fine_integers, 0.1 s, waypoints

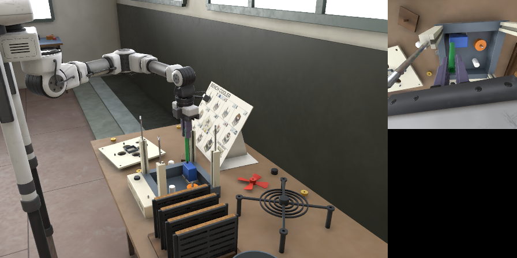R 687 -172 197, 1 0 -100, 18 -98 0, 12. Base. Camera 231 -1260 725, 38 84 -40, 91 -42 -2
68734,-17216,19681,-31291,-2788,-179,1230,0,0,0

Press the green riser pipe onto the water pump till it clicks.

68731,-17213,18587,-31253,-2707,-16,27,-17,-31,1
